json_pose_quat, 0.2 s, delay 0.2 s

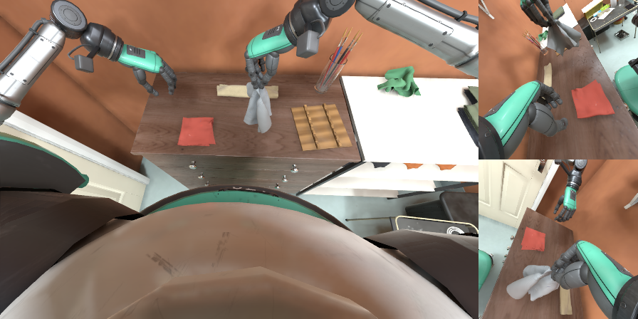R 425 -9 405, 1 1 -100, 28 96 1, 0, tips 15 37 124, 21 50 125, 4 48 125, -12 47 122, -27 49 109. L 443 289 333, 0 0 -100, -34 94 0, 31, tips 15 -24 124, 21 -69 126, 4 -70 126, -12 -70 121, -28 -72 109. Base. Head 6 66. Camera 72 4 720, 38 4 -92, 10 -99 0
{"right": {"position": [0.425, -0.009, 0.405], "rotation": [0.005, 0.142, 0.990, 0.003], "gripper": 0.000, "thumb": [0.015, 0.037, 0.124], "index": [0.021, 0.050, 0.125], "middle": [0.004, 0.048, 0.125], "ring": [-0.012, 0.047, 0.122], "little": [-0.027, 0.049, 0.109]}, "left": {"position": [0.443, 0.289, 0.333], "rotation": [0.002, 0.175, -0.985, -0.001], "gripper": 0.031, "thumb": [0.015, -0.024, 0.124], "index": [0.021, -0.069, 0.126], "middle": [0.004, -0.070, 0.126], "ring": [-0.012, -0.070, 0.121], "little": [-0.028, -0.072, 0.109]}, "base": [0.000, 0.000, 0.000], "head": [0.100, 1.149]}

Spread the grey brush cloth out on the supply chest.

{"right": {"position": [0.425, -0.007, 0.405], "thumb": [0.016, 0.047, 0.121], "index": [0.020, 0.043, 0.123], "middle": [0.005, 0.047, 0.124], "ring": [-0.012, 0.048, 0.122], "little": [-0.027, 0.050, 0.109]}, "left": {"position": [0.443, 0.290, 0.332], "little": [-0.027, -0.072, 0.109]}}
